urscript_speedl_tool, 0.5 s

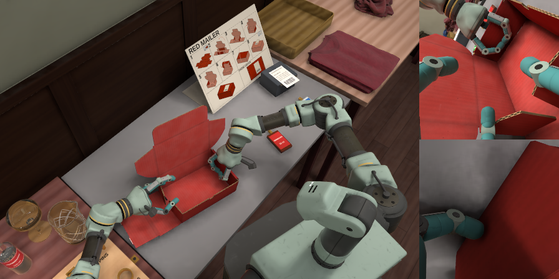R 37 1171 702, -28 95 -13, -78 -31 -54, 7, tips 0 -15 126, 5 8 129, -7 8 128. L -137 1057 580, 77 26 58, 41 49 -77, 75, tips 0 46 147, 39 -23 147, -38 -24 147. Base. Camera 1185, 0 81 59, 100 0 0

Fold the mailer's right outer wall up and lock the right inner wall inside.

speedl(in_tool([0.008, 0.012, -0.043, 0.24, 0.02, 0.09]), a=5) # right
rq_move(255) # right
set_thumb([0.000, -0.015, 0.009]) # right
set_index([0.017, 0.009, 0.017]) # right
set_middle([-0.019, 0.010, 0.016]) # right
speedl(in_tool([0.015, -0.011, -0.007, -0.12, -0.17, 0.32]), a=5) # left
rq_move(118) # left
set_thumb([0.000, 0.000, 0.000]) # left
set_index([0.000, 0.000, 0.000]) # left
set_middle([0.002, 0.001, 0.000]) # left
set_base([0.000, 0.000, 0.002])
